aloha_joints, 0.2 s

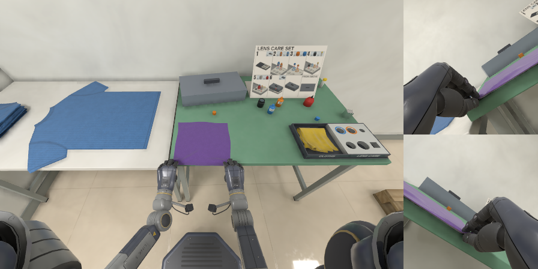R joints 30 -28 -26 85 -20 31 5, 444 -112 849, 81 5 -58, 58 4 82, 0, tips 15 42 125, 22 52 126, 4 52 126, -12 47 122, -28 49 109. L joints -31 -23 3 86 -135 -37 142, 443 122 850, 82 -4 -58, -58 3 -82, 0, tips 15 -43 125, 22 -53 126, 4 -50 126, -12 -47 121, -28 -49 110. Torso joints 643. Base. Head 0 52. Camera 106 1 1498, 62 0 -78, 0 -100 0
[-0.546, -0.395, 0.054, 1.499, -2.355, -0.650, 2.476, 0.00, 0.015, -0.043, 0.125, 0.022, -0.053, 0.126, 0.004, -0.050, 0.126, -0.012, -0.047, 0.121, -0.028, -0.049, 0.110, 0.523, -0.489, -0.457, 1.489, -0.352, 0.548, 0.092, 0.00, 0.015, 0.042, 0.125, 0.022, 0.052, 0.126, 0.004, 0.052, 0.126, -0.012, 0.047, 0.122, -0.028, 0.049, 0.109, 0.643, 0.000, 0.000, 0.000, 0.000, 0.900]

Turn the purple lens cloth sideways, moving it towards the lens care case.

[-0.492, -0.410, 0.029, 1.582, -2.288, -0.567, 2.388, 0.00, 0.017, -0.059, 0.118, 0.020, -0.041, 0.122, 0.004, -0.044, 0.123, -0.012, -0.047, 0.121, -0.027, -0.049, 0.110, 0.497, -0.506, -0.454, 1.577, -0.362, 0.447, 0.109, 0.00, 0.017, 0.057, 0.119, 0.020, 0.042, 0.123, 0.004, 0.048, 0.124, -0.012, 0.048, 0.122, -0.028, 0.049, 0.109, 0.643, 0.000, 0.000, 0.000, 0.002, 0.898]
